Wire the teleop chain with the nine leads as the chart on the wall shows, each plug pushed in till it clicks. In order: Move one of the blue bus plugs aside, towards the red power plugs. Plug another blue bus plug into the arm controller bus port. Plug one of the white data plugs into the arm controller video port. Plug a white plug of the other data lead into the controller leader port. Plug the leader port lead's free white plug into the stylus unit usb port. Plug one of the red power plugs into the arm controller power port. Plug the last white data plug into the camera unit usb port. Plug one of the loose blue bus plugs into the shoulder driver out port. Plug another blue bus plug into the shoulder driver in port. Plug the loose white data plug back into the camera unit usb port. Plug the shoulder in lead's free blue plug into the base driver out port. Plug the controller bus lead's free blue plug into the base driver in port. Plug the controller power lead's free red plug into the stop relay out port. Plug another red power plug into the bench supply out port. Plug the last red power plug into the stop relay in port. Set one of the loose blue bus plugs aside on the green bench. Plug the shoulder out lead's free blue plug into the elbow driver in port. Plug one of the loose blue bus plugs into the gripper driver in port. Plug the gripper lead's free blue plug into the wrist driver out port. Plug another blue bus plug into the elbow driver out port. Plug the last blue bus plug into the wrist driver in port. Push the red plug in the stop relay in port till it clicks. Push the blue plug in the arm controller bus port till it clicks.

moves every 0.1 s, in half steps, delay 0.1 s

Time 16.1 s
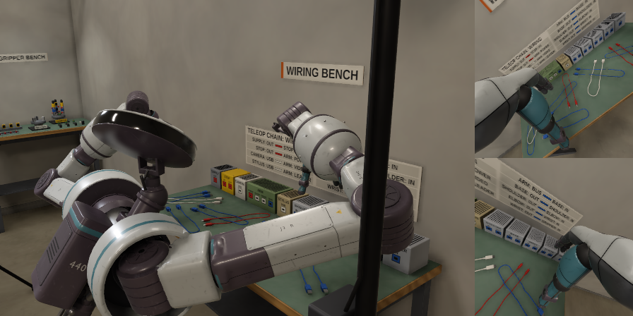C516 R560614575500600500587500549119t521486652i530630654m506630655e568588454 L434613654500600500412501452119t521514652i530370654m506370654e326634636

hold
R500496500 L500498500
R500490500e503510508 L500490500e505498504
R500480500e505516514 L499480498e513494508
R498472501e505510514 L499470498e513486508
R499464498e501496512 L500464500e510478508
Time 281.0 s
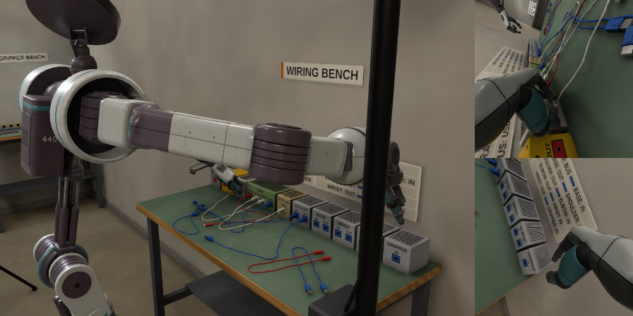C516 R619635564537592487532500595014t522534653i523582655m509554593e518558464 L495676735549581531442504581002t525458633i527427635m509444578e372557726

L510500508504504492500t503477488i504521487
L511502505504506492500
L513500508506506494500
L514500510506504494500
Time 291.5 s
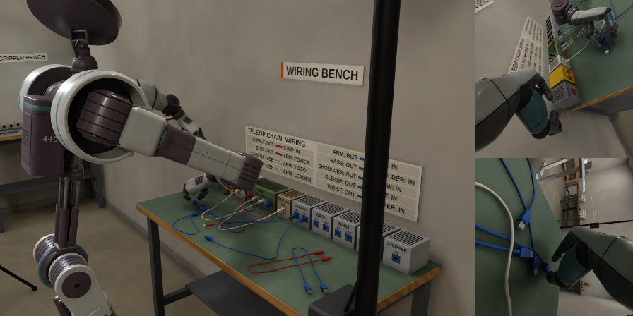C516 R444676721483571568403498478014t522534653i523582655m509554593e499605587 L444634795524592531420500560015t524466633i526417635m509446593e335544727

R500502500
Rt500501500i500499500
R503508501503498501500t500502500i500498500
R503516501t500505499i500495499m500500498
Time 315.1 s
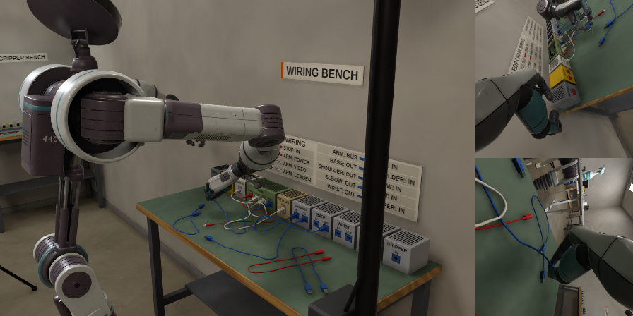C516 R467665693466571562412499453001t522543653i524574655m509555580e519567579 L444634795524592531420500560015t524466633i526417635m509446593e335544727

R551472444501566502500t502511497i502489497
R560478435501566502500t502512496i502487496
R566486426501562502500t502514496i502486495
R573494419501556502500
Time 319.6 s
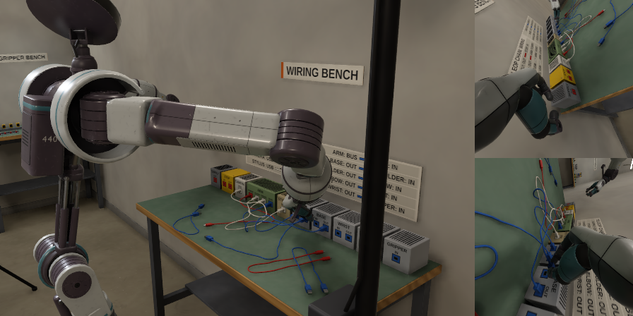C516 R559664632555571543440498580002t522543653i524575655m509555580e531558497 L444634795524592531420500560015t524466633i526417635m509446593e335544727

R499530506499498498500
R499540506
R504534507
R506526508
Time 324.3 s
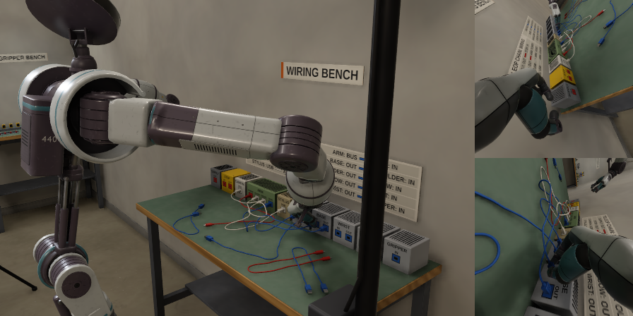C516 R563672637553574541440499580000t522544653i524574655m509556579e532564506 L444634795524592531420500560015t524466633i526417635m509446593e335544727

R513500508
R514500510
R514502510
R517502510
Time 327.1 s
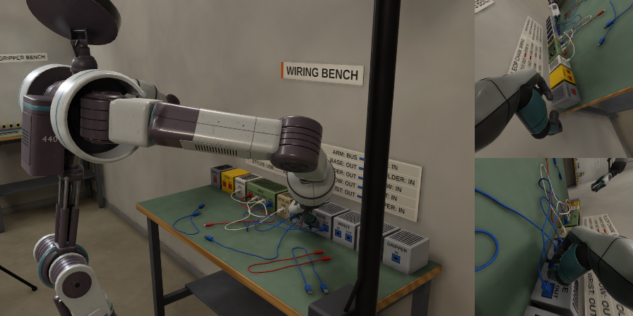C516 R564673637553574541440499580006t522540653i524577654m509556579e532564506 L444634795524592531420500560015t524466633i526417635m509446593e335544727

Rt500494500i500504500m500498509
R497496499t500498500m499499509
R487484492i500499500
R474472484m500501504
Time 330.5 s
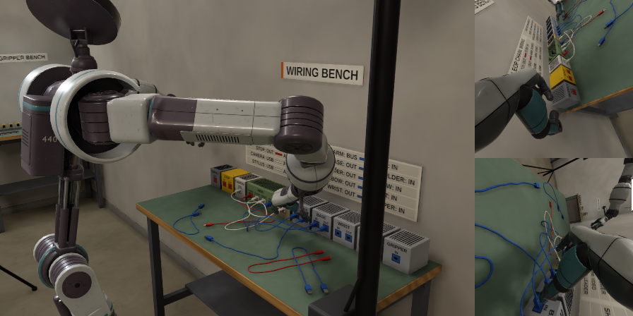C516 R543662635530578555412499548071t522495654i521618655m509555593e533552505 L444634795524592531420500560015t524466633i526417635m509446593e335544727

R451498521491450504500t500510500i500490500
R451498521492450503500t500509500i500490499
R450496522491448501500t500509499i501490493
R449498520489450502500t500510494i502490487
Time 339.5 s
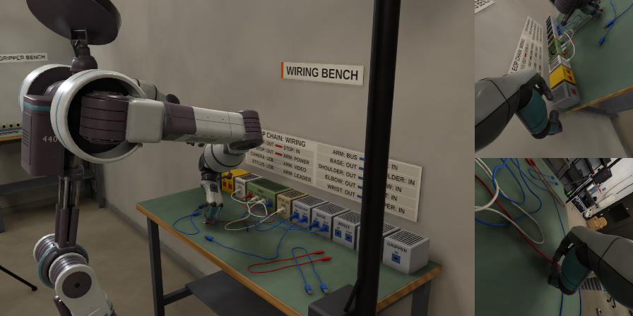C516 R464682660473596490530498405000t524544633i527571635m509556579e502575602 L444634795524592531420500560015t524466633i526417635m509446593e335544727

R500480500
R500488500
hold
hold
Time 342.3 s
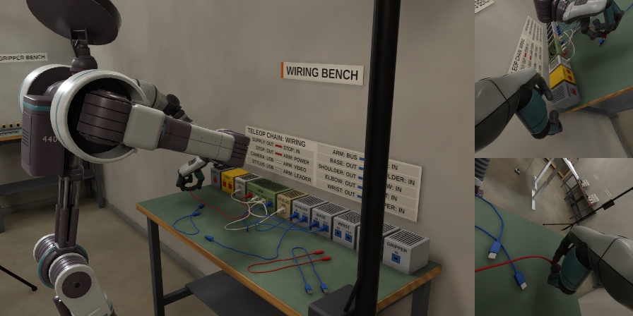C516 R440667722496596527400498495000t524544633i527571635m509556579e490591606 L444634795524592531420500560015t524466633i526417635m509446593e335544727

R528498570504566499500
R532498568504566499500
R534498569505566497500e496492508
R536498567505564497500e487494513
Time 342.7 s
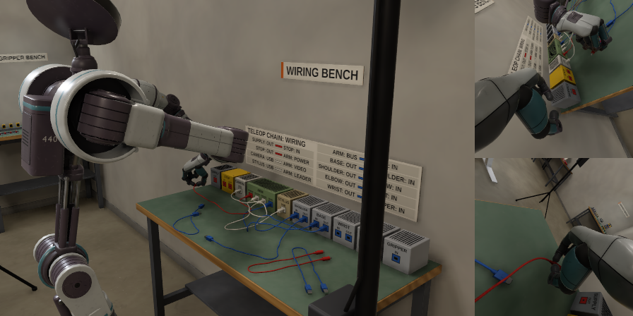C516 R446667736510596526409498540000t524544633i527571635m509556579e490588608 L444634795524592531420500560015t524466633i526417635m509446593e335544727

R539498565504560499500e479502519
R545496563505554497500e472496524
R548502557503546498500e469496526
R546504551503534498500e469490529
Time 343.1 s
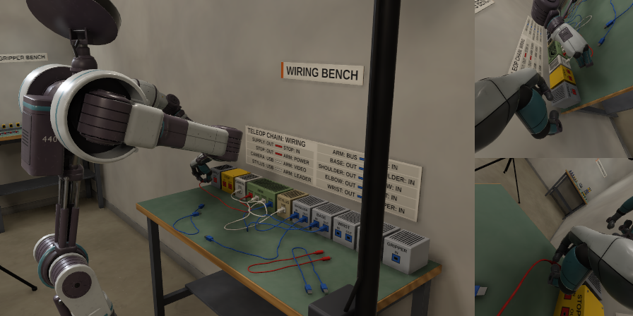C516 R454667749520596520432499573000t524544633i527571635m509556579e485588612 L444634795524592531420500560015t524466633i526417635m509446593e335544727

R543504539503524498500e472492524
R533504528502514496500e478496517
R520500515e487498509
R506500506502502496500
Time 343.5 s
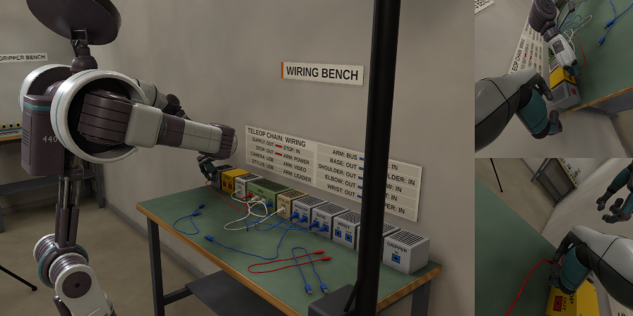C516 R462668756523596517444498583000t524544633i527571635m509556579e478587618 L444634795524592531420500560015t524466633i526417635m509446593e335544727

hold
Rt502509496i502491495
Rt501505498i501495497m500500499
hold
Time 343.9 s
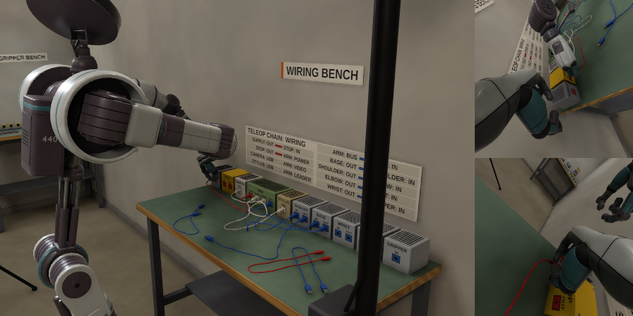C516 R462668756524595518444498583000t524544633i527571635m509556579e478587618 L444634795524592531420500560015t524466633i526417635m509446593e335544727

hold
R517504486t501507497i501493496m500500501
R535508469t502508497
R552512455499502503500t502509496i502491495
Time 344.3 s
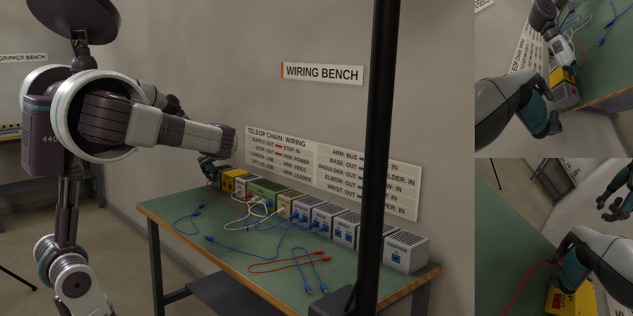C516 R464668755524595518444499583000t524544633i527571635m509556578e479587617 L444634795524592531420500560015t524466633i526417635m509446593e335544727

R552516455t502508496i502492495
R546528469t502509496i502491495
R535540488t501508497i501492496
R524538503
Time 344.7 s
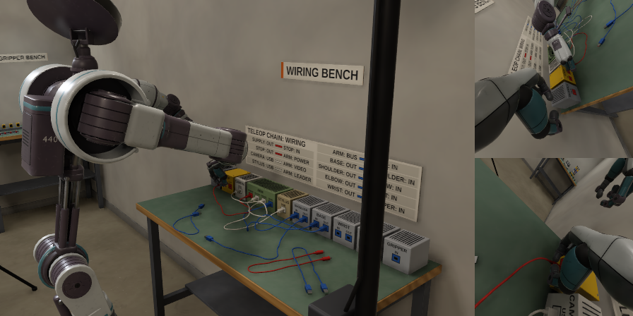C516 R474673747523596518445498583000t525544633i528571635m509556579e488589609 L444634795524592531420500560015t524466633i526417635m509446593e335544727

R514528510t501509496i501491495
R508512509t501511495i502490494
R504504502t501508496i502492495m500500499
hold
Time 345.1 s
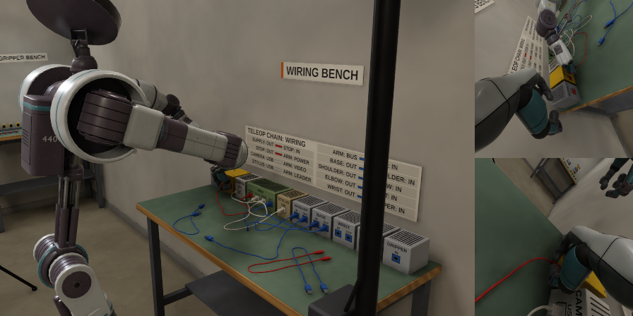C516 R477678749523596517445498583000t524544634i527571635m509556579e484593611 L444634795524592531420500560015t524466633i526417635m509446593e335544727

hold
hold
Rt501509496i501491495
R502498499498500501500t501510495i501490494
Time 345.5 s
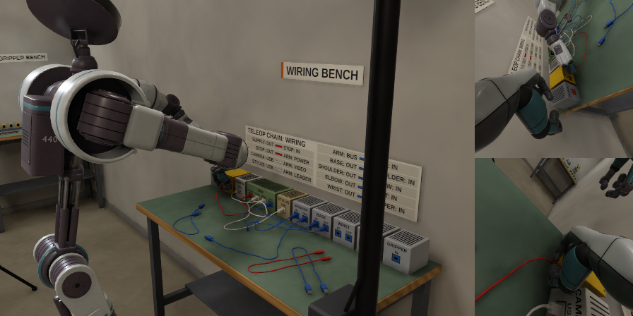C516 R477677749523596518445498583000t525544633i528571635m509556578e484593611 L444634795524592531420500560015t524466633i526417635m509446593e335544727

R504494499
R506494501
R504498502
R505500504
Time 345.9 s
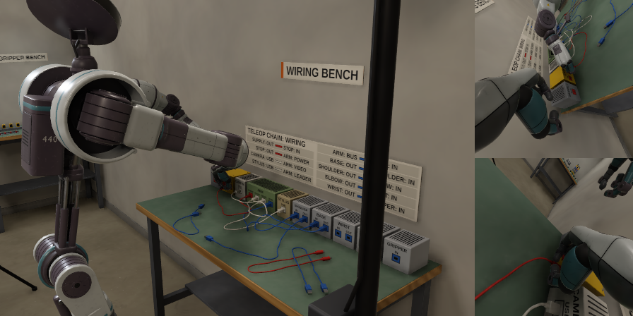C516 R478677749523596517445498583000t524544633i527571635m509556578e484593611 L444634795524592531420500560015t524466633i526417635m509446593e335544727

R506500506
R505500504
R505500504
R506500501
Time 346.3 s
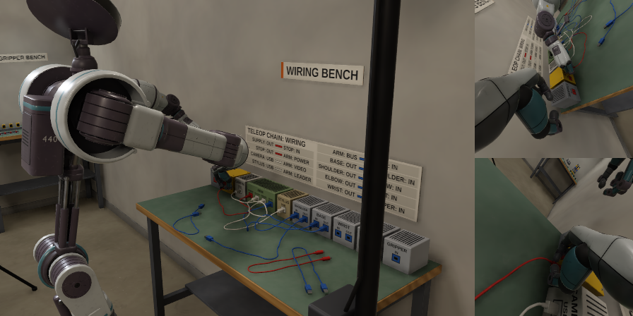C516 R479677750522596517445498583000t524544633i527571635m509556578e483593612 L444634795524592531420500560015t524466633i526417635m509446593e335544727

hold
Rt501513494i502488493m500500501
Rt502515493i503486492
Rt502517491i503484490
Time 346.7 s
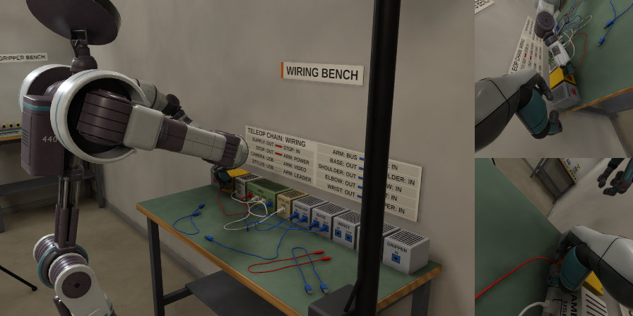C516 R479677750522596517445498583000t525544634i527571635m509556578e482593612 L444634795524592531420500560015t524466633i526417635m509446593e335544727

Rt502520489i504481488
R501500502
R501500502t502514493i499484490m500500498
R505498504t503512494i501486491
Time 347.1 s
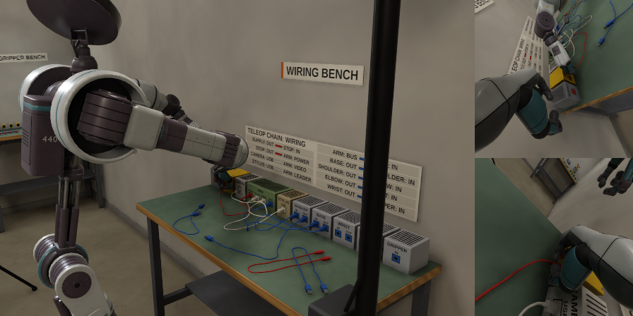C516 R479677750522596517445498583000t523545633i528571636m509556579e482593612 L444634795524592531420500560015t524466633i526417635m509446593e335544727

R507498503t503514492i502484489m500500499
Rt503517491i503482488m500500501
Rt502519490i503480487
R501500502t502520489i503478485
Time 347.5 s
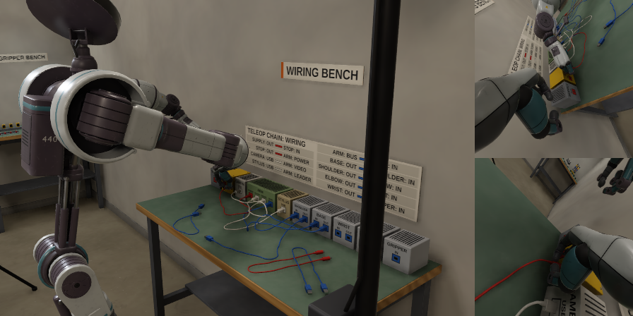C516 R480677750523596517445498583000t525545633i528571636m509556578e482593613 L444634795524592531420500560015t524466633i526417635m509446593e335544727

hold
Rt502519490i504480486
R499500498t502517491i503481487
R495500496t502515492i503483488
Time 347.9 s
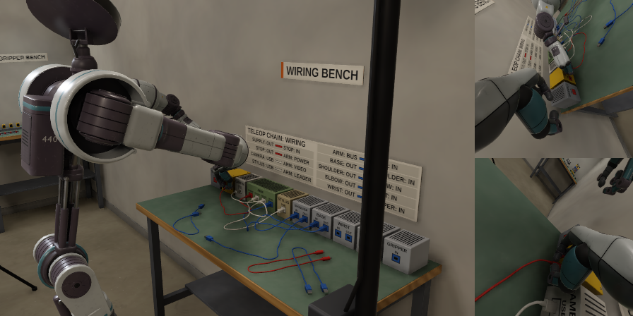C516 R480677750523596517445498583000t525545633i527571636m509556578e482593613 L444634795524592531420500560015t524466633i526417635m509446593e335544727

R491500494t502513494i503485490
R487500492t501509496i501488492m500500499
R489500491t500505498i500492495m500500498
R490500492t500504498m500500499
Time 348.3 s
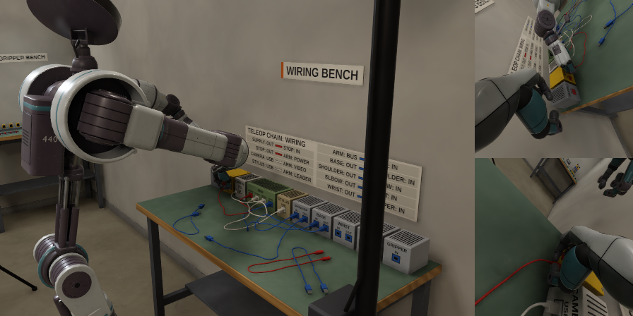C516 R478677749523596517445498583000t525545633i529571636m509556578e483593611 L444634795524592531420500560015t524466633i526417635m509446593e335544727

Ri500493495
R497500499m500500501
hold
Rm500500501
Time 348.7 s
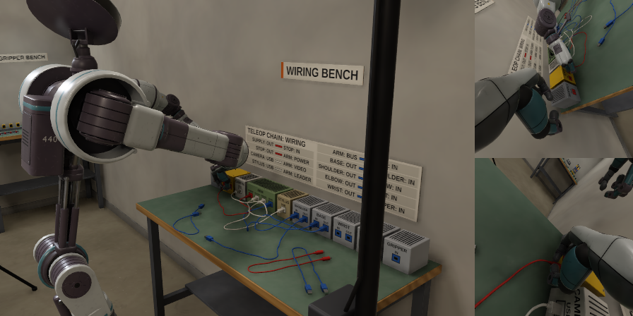C516 R477677748523596517445498583000t525544633i527571635m509556577e485592610 L444634795524592531420500560015t524466633i526417635m509446593e335544727

R499500498t500505499
R492500496500492500500
R484502494500484500500
R476506490500476500500
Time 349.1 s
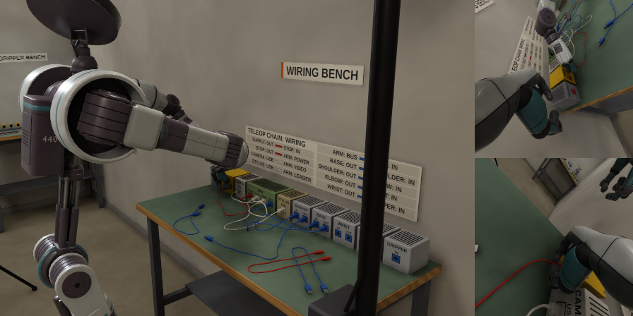C516 R476677748522596518442498581000t525544633i527570635m509556578e485593610 L444634795524592531420500560015t524466633i526417635m509446593e335544727

R469510487500470500500
R465510485500466500500t500506498
R461510485500464500500t501507497i502492495
R461510485500464500500t501508496i502490494
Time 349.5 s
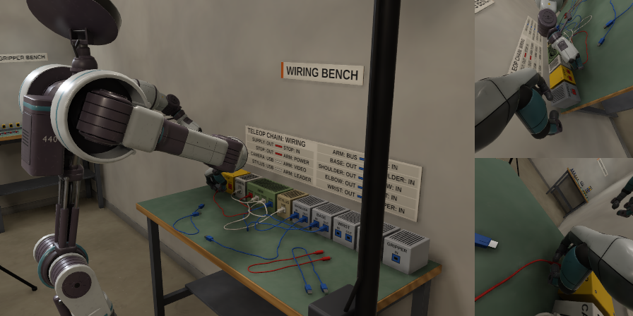C516 R470678745518596523426498567000t525544633i527571635m509556578e484596609 L444634795524592531420500560015t524466633i526417635m509446593e335544727

R461512485498464501500t501510496i502489493
R467510486498466501500t501511495i502488492
R469510487500470500500t501512495i503487492
R479510490500478500500
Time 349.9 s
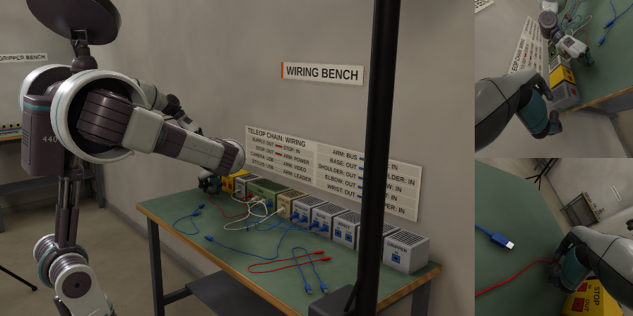C516 R462680742512596527412498547000t525545633i527571635m509556578e480599611 L444634795524592531420500560015t524466633i526417635m509446593e335544727

R484508494498486501500t501510496i503488493
R493506497498494501500t500506498i500491495
R497502499t500504499i500493496
Rt500504498
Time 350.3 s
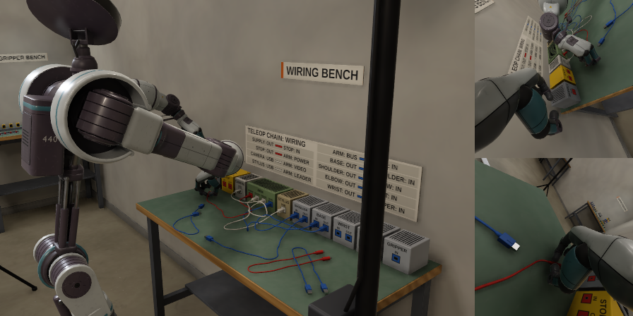C516 R459682741509596528408498539000t525545633i528571636m509556578e477600612 L444634795524592531420500560015t524466633i526417635m509446593e335544727

hold
hold
R500506500
R500510500
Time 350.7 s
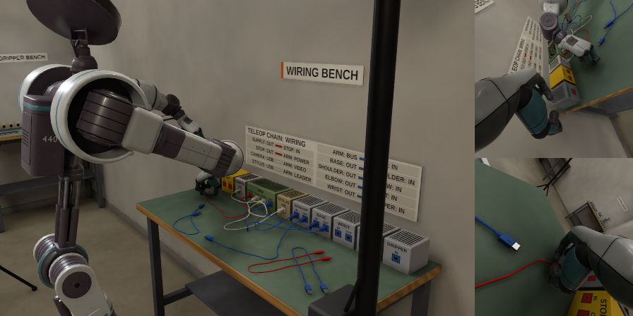C516 R459682741509596527408498539000t524544633i528571635m509556578e477600612 L444634795524592531420500560015t524466633i526417635m509446593e335544727

R500514500499500498500
R500512500
R500508500
hold
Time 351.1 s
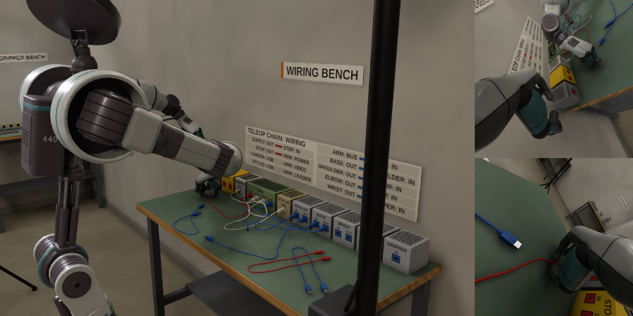C516 R459684741510596527408499539000t524544633i528571635m509556578e476601613 L444634795524592531420500560015t524466633i526417635m509446593e335544727

Ri501493495
Rt502507498i501491495
Rt502508497i501490494
R500500500t502510496i501489493
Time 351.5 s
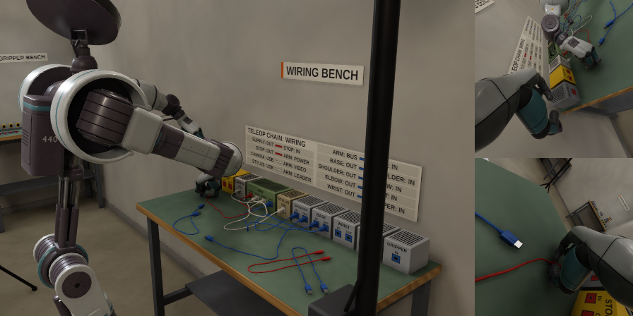C516 R459684741510596527408499539000t524544633i528570635m509556578e475601613 L444634795524592531420500560015t524466633i526417635m509446593e335544727

Rt502511495i502488492
Rt503512495i503487492
Rt502508497i502491495
Rt501503499i501497498
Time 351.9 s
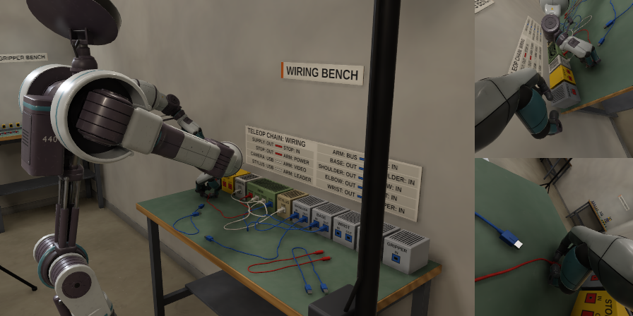C516 R459684741510596527408499539000t524544633i528570635m509556578e476601613 L444634795524592531420500560015t524466633i526417635m509446593e335544727

R500500500t499499500i499500500
Rt500499500i499501500
Rt500499500i499501500
Rt500499500i500502500
